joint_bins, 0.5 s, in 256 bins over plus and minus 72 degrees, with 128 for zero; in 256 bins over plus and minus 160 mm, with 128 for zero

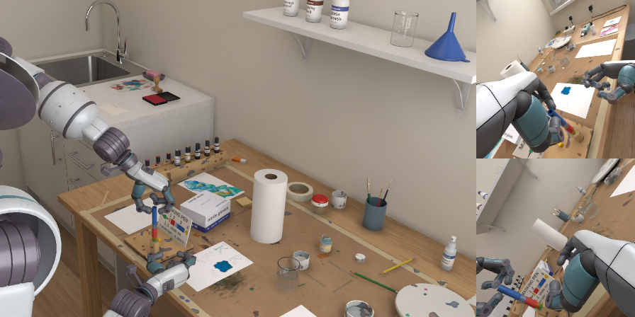R joints 14 5 -17 123 9 -22 83, 615 18 858, 53 85 -4, 85 -53 -5, 21, tips 24 29 133, 25 87 135, 8 55 93. L joints 148 52 -138 123 62 -25 45, 646 137 927, 4 -6 -100, -73 68 -7, 6, tips 25 -39 133, 26 -77 135, 9 -55 92. Torso joints 422. Base. Camera -171 -1099 1854, 61 66 -44, 75 -66 5

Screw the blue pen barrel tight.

128 128 128 128 128 128 128 46 128 128 128 128 128 128 128 128 128 111 123 150 140 97 59 215 13 128 128 128 128 128 128 128 128 128 128 128 128 128
